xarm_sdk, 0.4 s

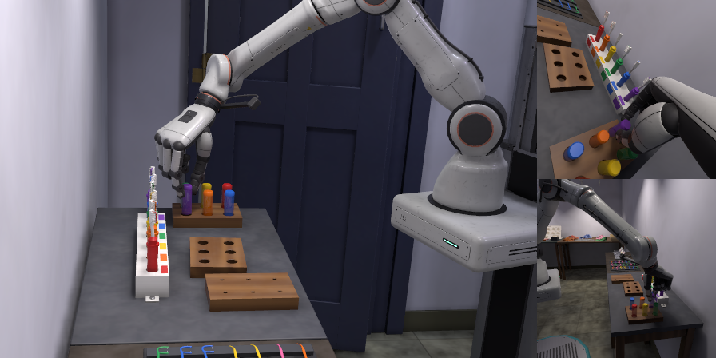R 588 -353 87, 0 1 -100, 92 39 1, 5, tips 22 46 176, 23 85 178, 9 61 99, -14 57 88, -30 57 79. Base. Camera 1148 1167 588, -43 -86 -28, -90 44 6
arm.set_servo_cartesian([587.5, -353.4, 86.9, 179.7, -0.3, 113.0])
arm.set_gripper_position(34)
arm.move_thumb(21.6, 46.3, 176.3)
arm.move_index(23.0, 84.7, 178.1)
arm.move_middle(9.3, 61.4, 99.4)
arm.move_ring(-13.7, 57.2, 88.4)
arm.move_little(-29.7, 56.6, 79.2)
base.move(0.0, 0.0, 0.0)

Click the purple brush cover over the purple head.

arm.set_servo_cartesian([611.1, -341.6, 174.0, 179.7, -0.4, 113.0])
arm.set_gripper_position(0)
arm.move_thumb(23.2, 61.1, 171.8)
arm.move_index(25.1, 70.5, 173.4)
arm.move_middle(9.4, 61.4, 93.9)
arm.move_ring(-13.7, 58.2, 83.1)
arm.move_little(-29.6, 57.9, 75.1)
base.move(-0.2, -0.2, 0.0)
